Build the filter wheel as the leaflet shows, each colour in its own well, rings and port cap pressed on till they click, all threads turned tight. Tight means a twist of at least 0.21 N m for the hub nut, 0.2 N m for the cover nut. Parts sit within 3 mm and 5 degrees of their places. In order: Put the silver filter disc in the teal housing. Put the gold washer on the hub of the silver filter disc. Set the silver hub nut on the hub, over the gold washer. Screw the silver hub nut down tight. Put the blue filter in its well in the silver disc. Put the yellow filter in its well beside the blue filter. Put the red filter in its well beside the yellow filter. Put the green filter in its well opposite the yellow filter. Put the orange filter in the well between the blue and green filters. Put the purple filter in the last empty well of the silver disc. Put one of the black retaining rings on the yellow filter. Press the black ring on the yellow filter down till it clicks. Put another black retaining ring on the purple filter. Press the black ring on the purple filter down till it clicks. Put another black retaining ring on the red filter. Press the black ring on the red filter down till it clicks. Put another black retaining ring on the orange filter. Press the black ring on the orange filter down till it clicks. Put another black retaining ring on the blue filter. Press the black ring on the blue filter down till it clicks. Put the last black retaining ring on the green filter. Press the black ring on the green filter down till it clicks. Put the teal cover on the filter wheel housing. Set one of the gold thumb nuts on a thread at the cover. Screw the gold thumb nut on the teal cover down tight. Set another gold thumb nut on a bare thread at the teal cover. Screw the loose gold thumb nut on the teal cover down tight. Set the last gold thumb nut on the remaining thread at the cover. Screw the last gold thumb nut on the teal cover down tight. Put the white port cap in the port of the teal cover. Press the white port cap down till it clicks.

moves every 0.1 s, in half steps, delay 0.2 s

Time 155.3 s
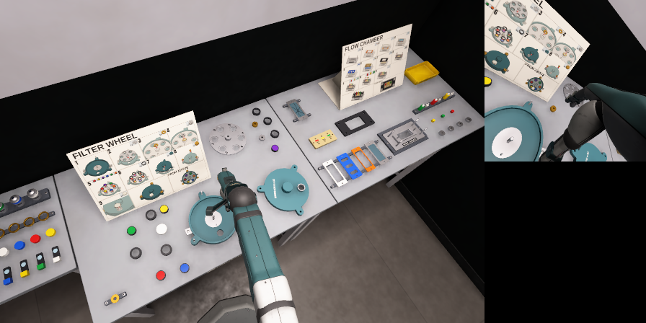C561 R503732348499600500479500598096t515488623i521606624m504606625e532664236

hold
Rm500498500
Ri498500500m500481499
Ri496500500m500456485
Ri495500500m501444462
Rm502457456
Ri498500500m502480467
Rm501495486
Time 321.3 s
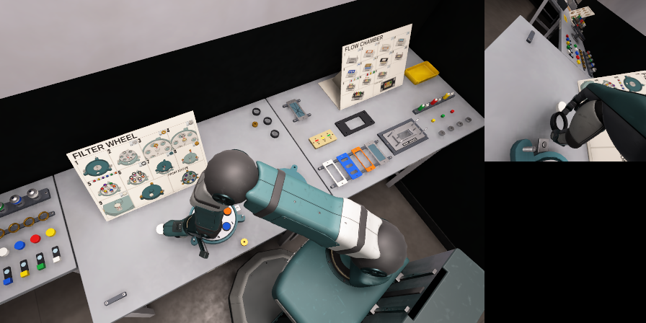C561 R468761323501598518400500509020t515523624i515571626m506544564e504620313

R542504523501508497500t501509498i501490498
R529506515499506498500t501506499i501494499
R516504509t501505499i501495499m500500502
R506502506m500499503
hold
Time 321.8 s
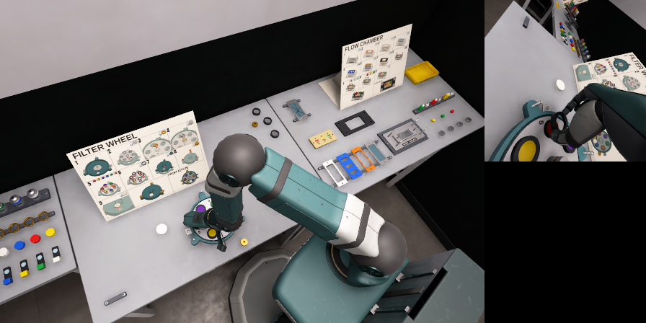C561 R481761329503598518402500518021t515522624i515572626m506545563e507621319

R501500502500500500500
hold
hold
R500508500
R499516503
R499520503
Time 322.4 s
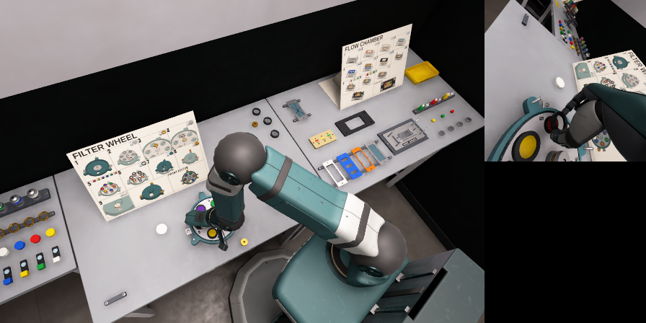C561 R481762330504598518402500518021t515522624i515572626m506544566e506622320

R501520502t500504499i500496499m500500501
R500516500t500501500i500499500
R500510500t500499500i500501500m500500499
Rt500497500i500503500m500500499
Rt500495500i500505500
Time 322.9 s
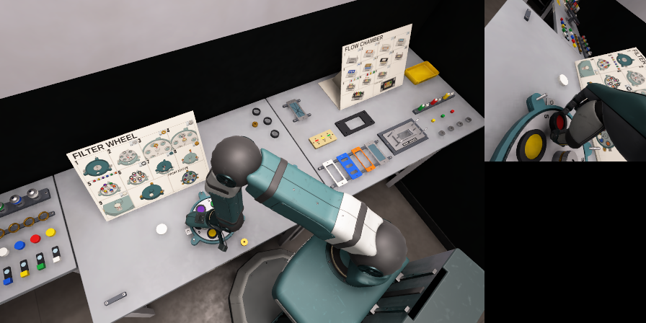C561 R481767330504598518402500518022t515521624i515572626m506544566e505626320

Rt500494500i500505500m500500504
Rt500496500m500500506
Rm500500506
Rm500500505
R498498501
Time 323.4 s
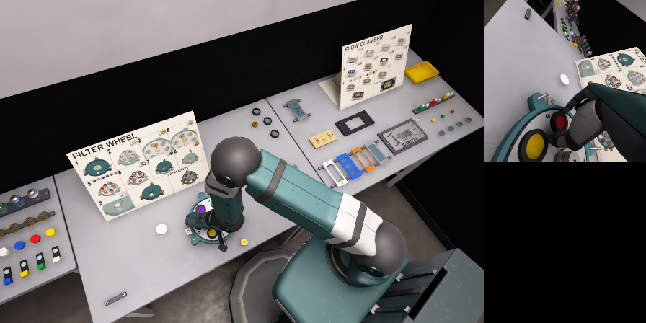C561 R481767330504598518402500518029t515516624i515577625m506544570e505626320

R500490500498502501500i500502500m500500502
R500482500498504501500i500502500
R501482502496506501500
R501488502494510500500t500506500i500494500
R501494502492510501500t500512500i500488500
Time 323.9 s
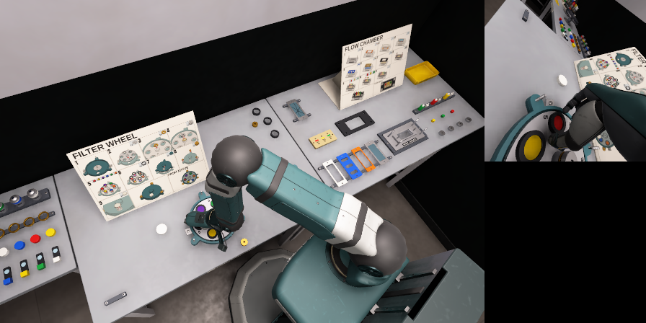C561 R481764330503599517402500521031t515515624i515579625m506544574e506623320

R499498503492512503500t500512500i500488500
R499498503492512503500t500501500i500498500
R501498502492512503500t501505499i501494499m500500499
R501500502492510503500t500500499i500498500m500500501
R501502502492510503500t500505499i500493499m500500499
